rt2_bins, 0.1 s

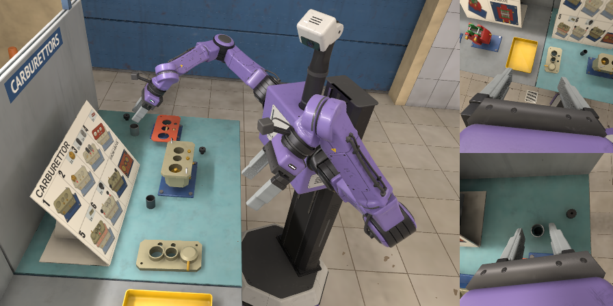R 574 -344 94, 56 -11 -82, -18 -98 1, 51. L 446 395 372, 58 -8 -81, -30 -94 -12, 94. Base. Camera 737 890 929, -33 -70 -64, -93 36 8

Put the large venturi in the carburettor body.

0 131 128 122 128 128 128 117 128 128 128 128 128 128 0 128 128 128
